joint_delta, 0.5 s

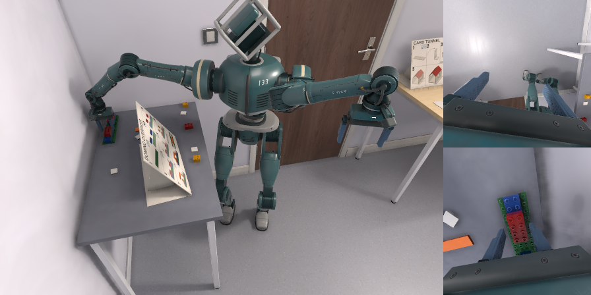R joints -43 120 -66 65 28 51 62, 135 -752 57, 0 0 -100, 38 -93 0, 48. L joints 110 -20 72 86 71 115 107, 424 391 377, 0 0 -100, 0 -100 0, 110. Torso joints 368. Base. Camera 1144 105 947, -72 -16 -67, -20 98 -3

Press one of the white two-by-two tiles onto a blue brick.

R632619291712590490536500
